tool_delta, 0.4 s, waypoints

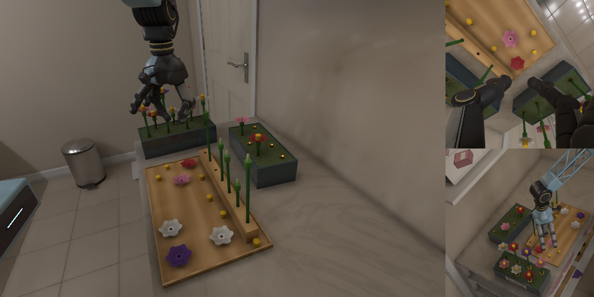R -159 271 657, 0 100 4, -91 -2 42, 27, tips 0 -26 176, 30 125 157, 0 24 178, -30 125 157. Camera 479, -3 51 86, 100 5 0

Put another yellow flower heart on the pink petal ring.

R518550645498504465501t500500501i500500500m500500500r500500499
